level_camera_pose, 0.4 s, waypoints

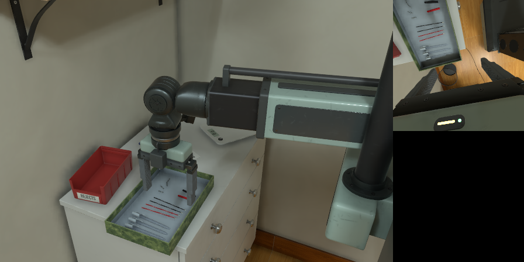R -71 592 694, 0 100 0, 90 0 -44, 110. Camera 1587, 0 52 85, 100 1 0
R482648424500600500590500456110

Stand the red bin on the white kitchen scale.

R482671424
